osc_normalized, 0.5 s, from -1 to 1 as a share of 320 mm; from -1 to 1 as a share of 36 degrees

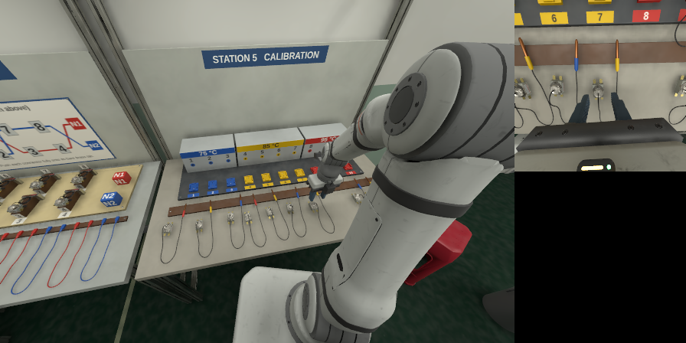R 425 -46 71, 0 0 -100, 33 -94 0, 40. Base. Head 5 46. Camera 3 157 637, 69 6 -72, 9 -100 0

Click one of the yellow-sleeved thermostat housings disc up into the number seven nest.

[-0.015, 0.006, -0.033, 0.000, 0.000, 0.000, 0.27, 0.000, 0.000, 0.000, 0.000, 0.000]
